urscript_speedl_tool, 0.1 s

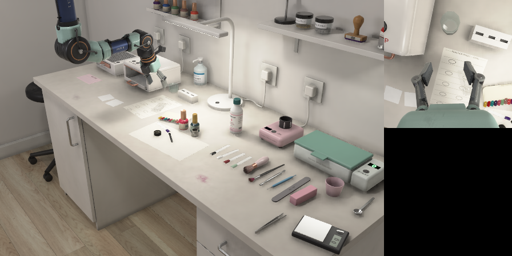R -158 685 1730, 21 93 31, 84 0 -55, 70. Base. Camera 1511, 0 46 89, 100 1 0

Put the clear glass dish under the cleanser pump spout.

speedl(in_tool([0.000, 0.000, 0.000, 0.00, 0.00, 0.00]), a=5)
rq_move(69)
set_base([0.084, 0.014, 0.01])
